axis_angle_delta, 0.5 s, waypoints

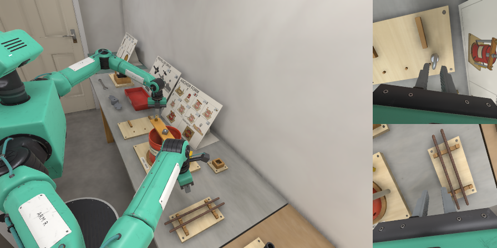R 558 -346 143, 26 -2 -97, -10 -99 0, 26. L 621 244 84, 0 0 -100, 96 -27 0, 23. Base. Camera 322 -752 768, 37 72 -58, 91 -40 8

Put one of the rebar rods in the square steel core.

right position: -0.4 -8.3 -7.4; rotation: -0.04 -0.44 0.90 12.7; gripper: 2.3
left position: 0.0 0.0 0.0
base: 0.0 0.0 0.0
